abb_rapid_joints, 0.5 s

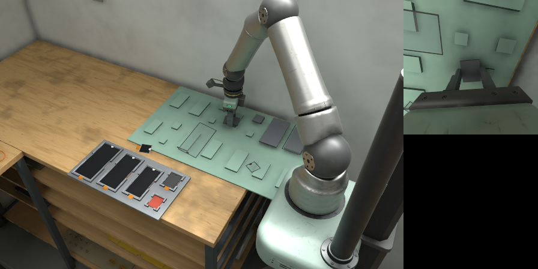R joints 38 42 1 109 -2 29 -48, 434 -292 27, 0 0 -100, 23 -97 0, 43. Torso joints 590. Base. Camera -19 728 990, 36 -63 -69, -87 -49 -1
MoveAbsJ [37.5,42.2,1.3,108.9,-1.9,29.0,-48.1], vmax, fine, tool0;
g_MoveTo 43.1;
Set_torso [590.1];
Set_base [0.0,0.0,0.0];

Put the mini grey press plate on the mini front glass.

MoveAbsJ [33.7,36.8,3.0,113.8,-3.6,29.4,-48.7], vmax, fine, tool0;
g_MoveTo 33.1;
Set_base [0.0,0.1,0.0];
